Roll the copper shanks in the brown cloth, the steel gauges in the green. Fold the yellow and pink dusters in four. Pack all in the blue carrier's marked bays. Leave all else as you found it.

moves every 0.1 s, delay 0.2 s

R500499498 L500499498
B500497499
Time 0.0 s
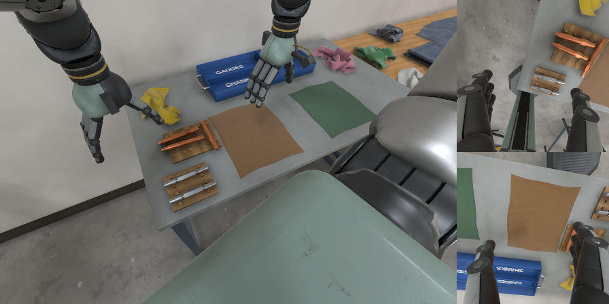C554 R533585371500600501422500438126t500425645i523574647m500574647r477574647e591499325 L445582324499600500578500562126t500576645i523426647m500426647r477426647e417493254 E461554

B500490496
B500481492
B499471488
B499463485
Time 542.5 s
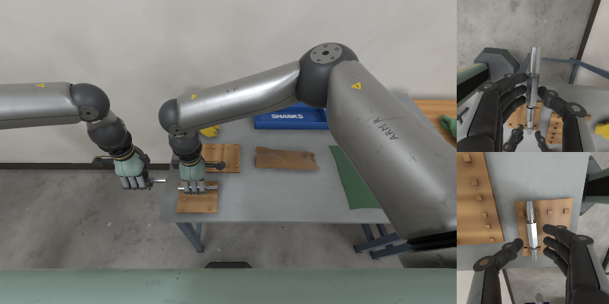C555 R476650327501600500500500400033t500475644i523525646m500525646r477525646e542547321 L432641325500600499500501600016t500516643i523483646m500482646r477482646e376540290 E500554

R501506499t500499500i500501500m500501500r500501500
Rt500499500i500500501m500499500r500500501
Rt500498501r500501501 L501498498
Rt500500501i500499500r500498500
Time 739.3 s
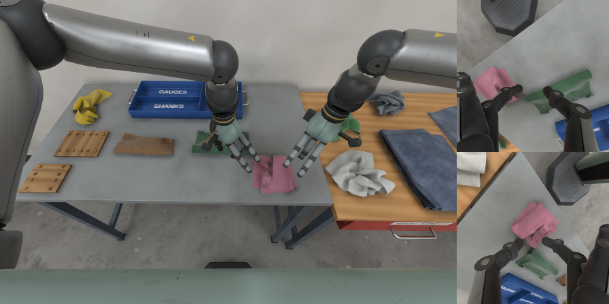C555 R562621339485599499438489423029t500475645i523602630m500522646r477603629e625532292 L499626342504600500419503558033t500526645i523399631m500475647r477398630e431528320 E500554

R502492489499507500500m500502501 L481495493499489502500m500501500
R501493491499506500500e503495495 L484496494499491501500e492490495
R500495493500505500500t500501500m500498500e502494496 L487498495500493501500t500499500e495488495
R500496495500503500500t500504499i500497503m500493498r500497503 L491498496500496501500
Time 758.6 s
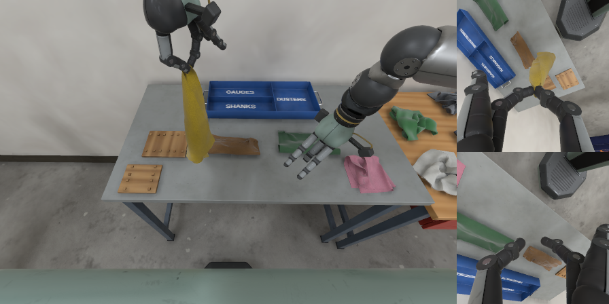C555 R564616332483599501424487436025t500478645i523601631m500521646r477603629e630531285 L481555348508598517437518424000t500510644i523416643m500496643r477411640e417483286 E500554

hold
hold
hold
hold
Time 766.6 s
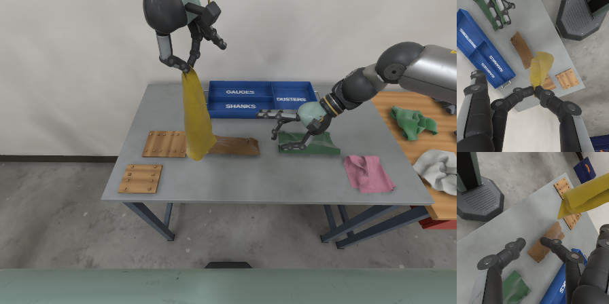C555 R541613343435575491434450556023t500479645i523603629m500520647r477601631e631545287 L481555348508598517437518424000t500510644i523415643m500496643r477411640e417483286 E500554

R485500504490509505500
R485499503490509505500m500499500
R484499502490508506500
R484500502490508506500e496508506
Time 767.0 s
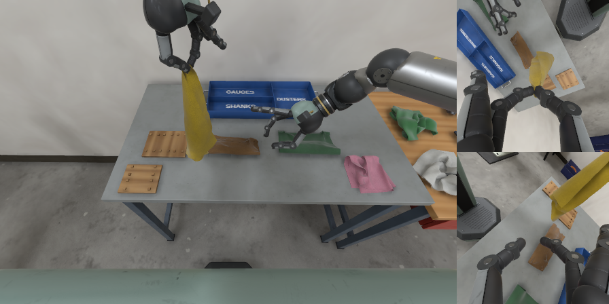C555 R535613345427568488447455572023t500479645i523603629m500520647r477601631e629548289 L481555348508598517437518424000t500510644i523415643m500496643r477411640e417483286 E500554

R483500503489508505500
R480500503489507505500
R476502503487506506500
R471504504485505507500
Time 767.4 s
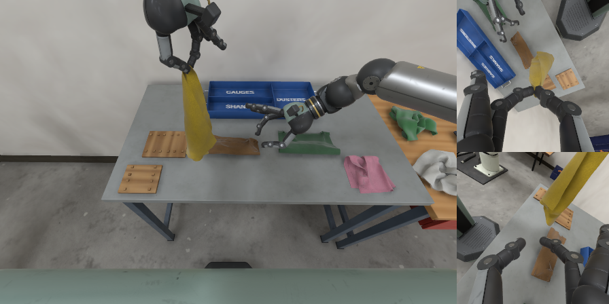C555 R528613346420559487460464584022t500479645i523603629m500519647r477601631e627553292 L481555348508598517437518424000t500510644i523415643m500496643r477411640e417483286 E500554

R467505504484503507500
R465506503483503506500
R467506503485503506500
R470506502487503506500
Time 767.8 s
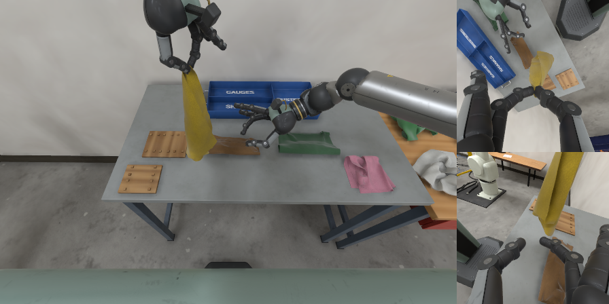C555 R516615348414548481468481593022t500479645i523603629m500519647r477601631e620560298 L481555348508598517437518424000t500510644i523415643m500496643r477411640e417483286 E500554

R477504501490503504500
R485503500494502502500
R492501500497501501500
hold
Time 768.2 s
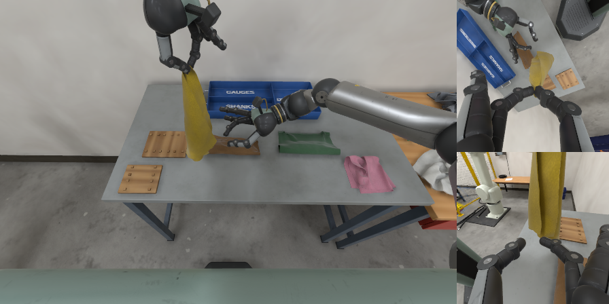C555 R503617350410536476473498596022t500479645i523603629m500519647r477601631e612569303 L481555347508598517437518424000t500510644i523415643m500496643r477411640e417483286 E500554

R500499499
hold
hold
hold
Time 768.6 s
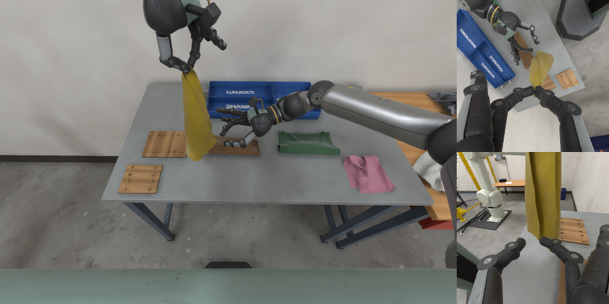C555 R501618350410535475474500596022t500479645i523603629m500519647r477601631e611570304 L481555348508598517437519424000t500510644i523415642m500496643r477411640e417483286 E500554

hold
R500499500
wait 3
R495501499t500501500
R491503499500500501500e493501506
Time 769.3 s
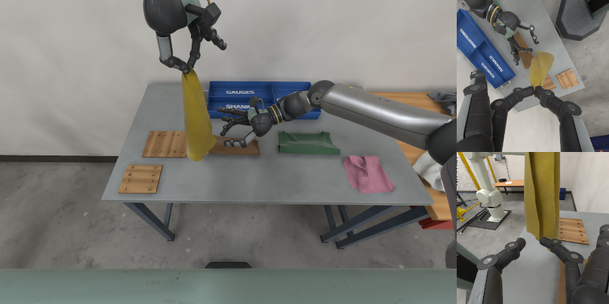C555 R501618350409535475474500597022t500479645i523603629m500519647r477601631e611570304 L481555348508598517437518424000t500510644i523415642m500496643r477411640e417483286 E500554

R488504500
R487504500m500499500r500501499
R488504498r500502498
R489503497
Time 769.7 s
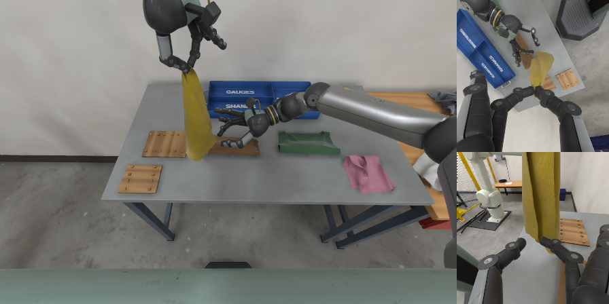C555 R498619351409534475474500596022t500479645i523603629m500519647r477601631e609570306 L481555348508598517437518424000t500510644i523415642m500496643r477411640e417483286 E500554

R490502496
R491502496t500501500
R493502496
R495501497
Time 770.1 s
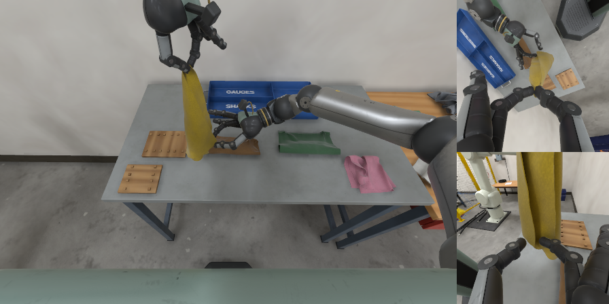C555 R494620350409534475474500596021t500480645i523603629m500518647r477601631e606572307 L481555348508598517437518424000t500510644i523415642m500496643r477411640e417483286 E500554

hold
hold
hold
hold
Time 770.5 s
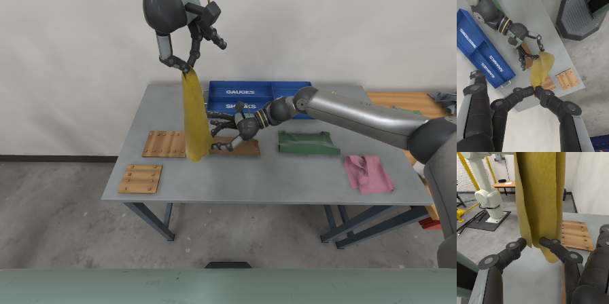C555 R491621349409534475474500597020t500480645i523603629m500518647r477601631e605573307 L481555348508598517437519424000t500510644i523415642m500496643r477411640e417483286 E500554

hold
hold
hold
hold
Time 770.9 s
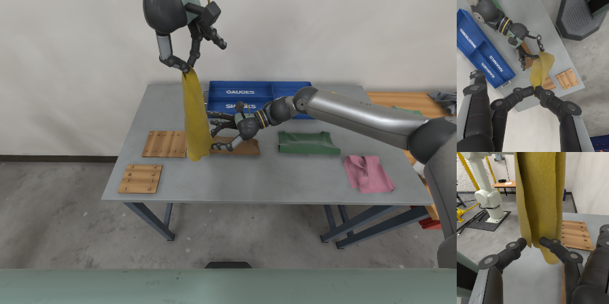C555 R491621349409534475474500597020t500480645i523603629m500518647r477601631e605573307 L481555348508598517437518424000t500510644i523415642m500496643r477411640e417483286 E500554

R500499498r500502498
R500499497t500505498i500498502m500492497r500501499
R500499497t500511496i500494505m500484494r500498502
R500498497t500515494m500478490r500495504
R500498497i500494505m500484493r500493505
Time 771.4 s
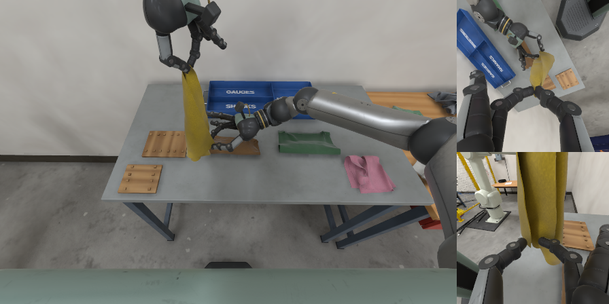C555 R492621349409534475474500597014t500482644i523602630m500514645r477600632e605573307 L481555348508598517437518424000t500510644i523414642m500496643r477411640e417483286 E500554

R500498497t500509497i500494505m500489496r500493505
R500499497t500509497i500494505r500493505
R500499497i500493505r500493504
Rt500511496m500488495r500493504
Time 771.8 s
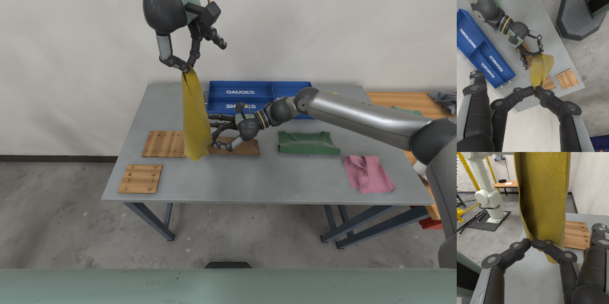C555 R492621348409534475474500597000t500488642i523595636m500505642r477592637e606573307 L481555348508598517437518424000t500510644i523414642m500496643r477411640e417483286 E500554

Rr500495503
R500499499i500497502m500487494r500494503
Rt500512495i500496502
Ri500497502
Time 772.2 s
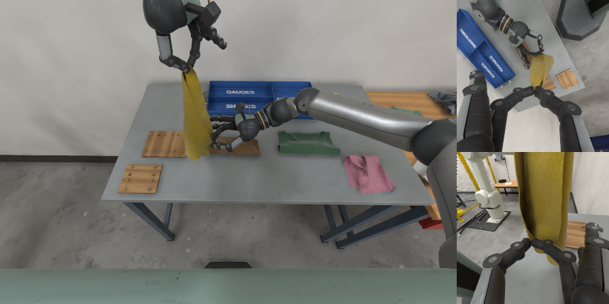C555 R492621348409534475474500597000t500489643i523589640m500505643r477585642e606573306 L481555348508598517437518424000t500510644i523414642m500496643r477411640e417483286 E500554

Ri500498501r500496502
Ri500498501m500486493
Ri500499501
Ri500498501
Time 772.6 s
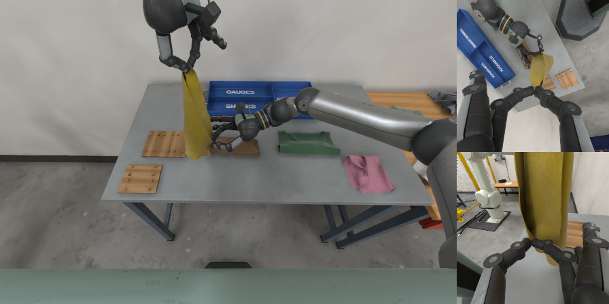C555 R492621348409534475474500597000t500489643i523585642m500505643r477580644e606573306 L481555348508598517437518424000t500510644i523414642m500496643r477411640e417483286 E500554

Ri500499500
Ri500502499
Ri500499500
Ri500499500
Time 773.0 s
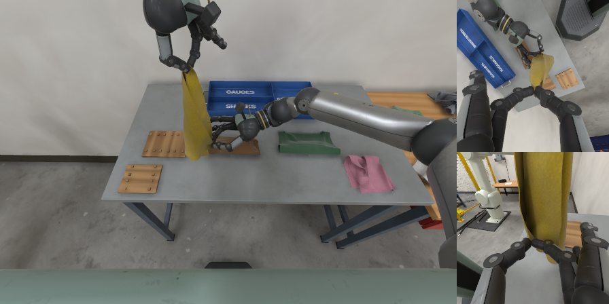C555 R492620348409534475474500597000t500489643i523583643m500505643r477578645e606573306 L481555348508598517437518424000t500510644i523414642m500496643r477411640e417483286 E500554

Ri500500499
Ri500498501
R502498498501500499500i500496502
R505496498501501498500 L499500498
R510494497501502497500 L498501497500499500500
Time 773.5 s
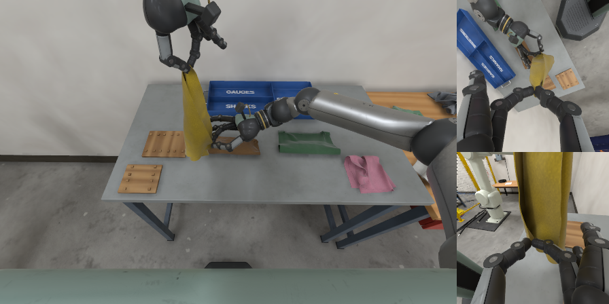C555 R492620348409534475474500597000t500489643i523583643m500505643r477578645e606573306 L481555348508598517437518424000t500510644i523414642m500496643r477411640e417483286 E500554

R515492496501502495500i500498501 L498502497500497499500
R518490496501503494500 L498502497500497499500
R519488496502503494500 L497503497500497499500
R520488496502503493500 L497503497500497499500
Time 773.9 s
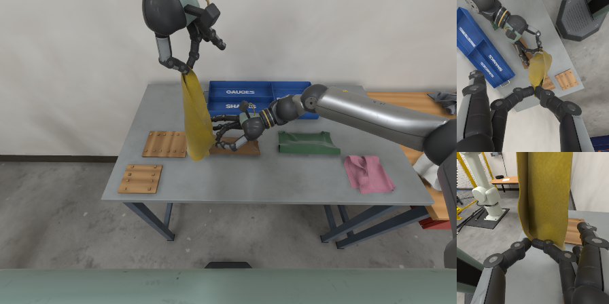C555 R496619347410539478476500597000t500489643i523579645m500505643r477578645e611570304 L480556347508598517439519423000t500510644i523414642m500496643r477411640e416483286 E500554

R518489496501502494500e512484493 L497502497500497500500
R514492497501502495500 L497502498500498500500
R510494498 L498502498500498500500
R505497498500500498500
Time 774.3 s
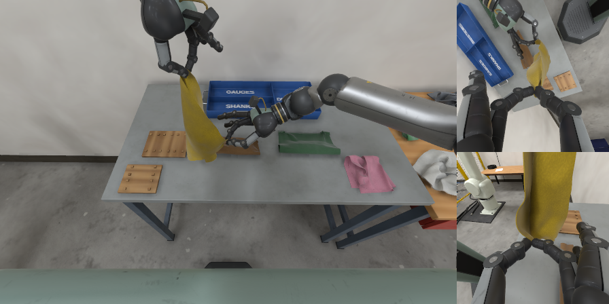C555 R505614346414547483481500598000t500489643i523578645m500505643r477578645e618564300 L479557347509598517443519420000t500510644i523414642m500496643r477411640e414484286 E500554

R501498499500500499500
R499499499
hold
hold
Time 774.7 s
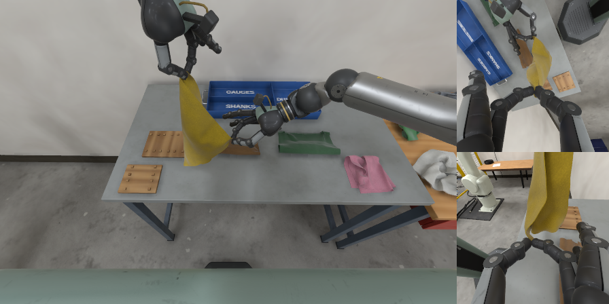C555 R508613346415550485482500598000t500489643i523578645m500505643r477578645e620562299 L479558346508598518444519419000t500510644i523414642m500496643r477411640e414485286 E500554

hold
hold
hold
hold
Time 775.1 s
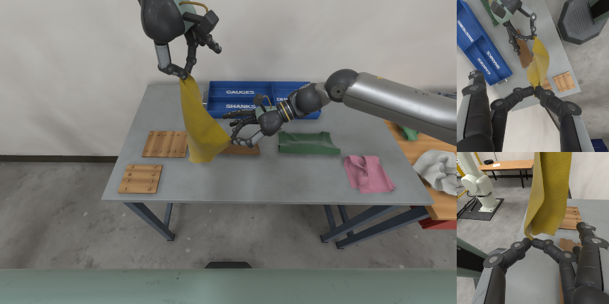C555 R508613346415550485482500598000t500489643i523578645m500505643r477578645e620562299 L479558346508598518444519419000t500510644i523414642m500496643r477411640e414485286 E500554

hold
hold
hold
hold
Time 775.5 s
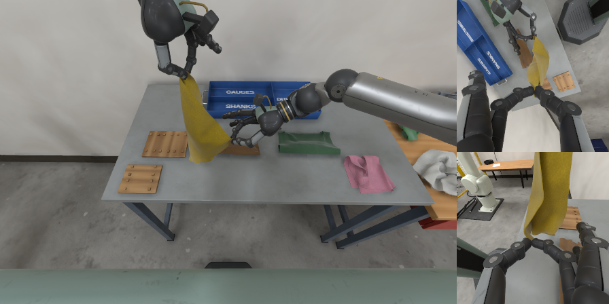C555 R508613346415550485482500598000t500489643i523578645m500505643r477578645e620562299 L479558346508598518444519419000t500510644i523414642m500496643r477411640e414485286 E500554

hold
hold
hold
hold
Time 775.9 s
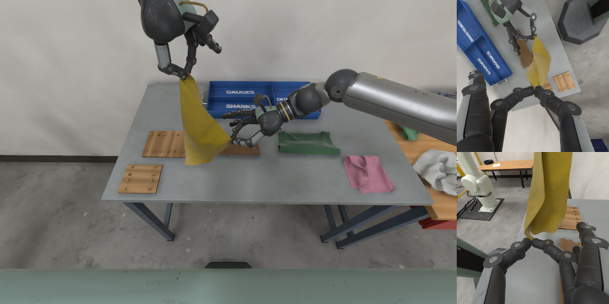C555 R508613346415550485482500598000t500489643i523578645m500505643r477578645e620562299 L479558346508598518444519419000t500510644i523414642m500496643r477411640e414485286 E500554

hold
hold
hold
hold
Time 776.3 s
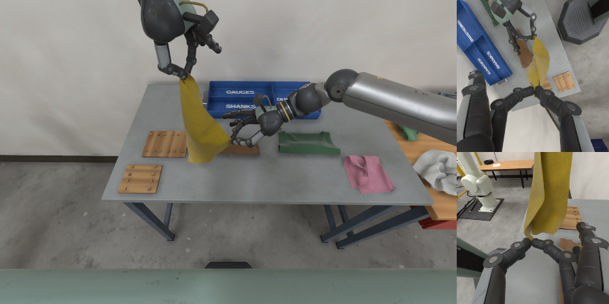C555 R508613346415550485482500598000t500489643i523578645m500505643r477578645e620562299 L479558346508598518444519419000t500510644i523414642m500496643r477411640e414485286 E500554

hold
R506497498502501498500 L498502498499499500500
R513495498504502496500 L496505497498498500500
R520492497506503493500 L495509496497497500500
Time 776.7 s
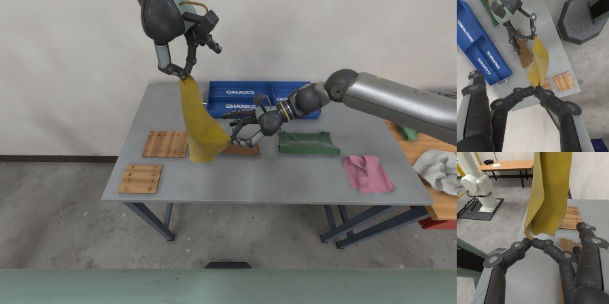C555 R508613346415550485482500598000t500489643i523578645m500505643r477578645e620562299 L479558346508598518444519419000t500510644i523414642m500496643r477411640e414485286 E500554

R526490495508503491500 L494512496497496501500
R527487495509503490500 L493514496496496501500
R527486495508503489500 L492515495496496501500
R524485496506501488500 L492516495496496502500
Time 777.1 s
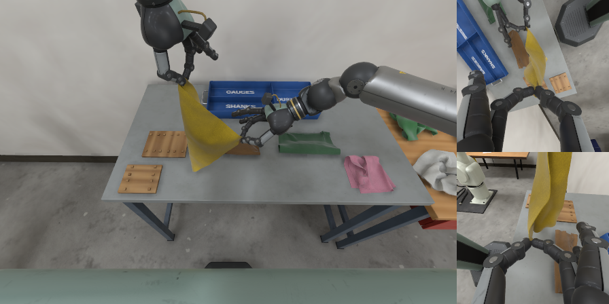C555 R516610345420559493486493599000t500489643i523578645m500505643r477578645e626558293 L477562346507599514448515416000t500510644i523414642m500496643r477411640e413486288 E500554

R520484496503499488500e501478499 L492516496496496502500e504504506
R517482497502498488500 L492518496496495502500
R516480496502497487500 L492519495497495503500
R512478495502496487500 L492518495497496502500
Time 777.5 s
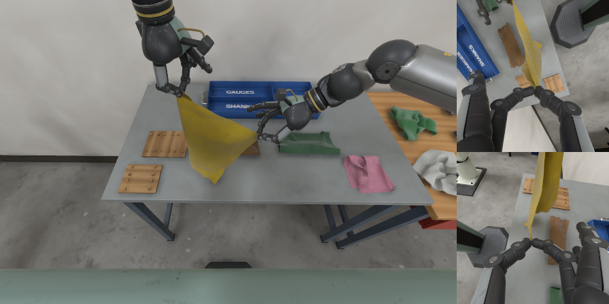C555 R527604344431572500486486598000t500489643i523578645m500505643r477578645e630549289 L474569344504600508453509412000t500510644i523413642m500496643r477411640e413489291 E500554

R508476495503496486500 L493517495497496501500
R504473494503496484500e482466514 L493518494497496501500
R501471494502496483500e477457514 L493518493498497500500
R501474495501497485500e478458510 L494515493498497500500
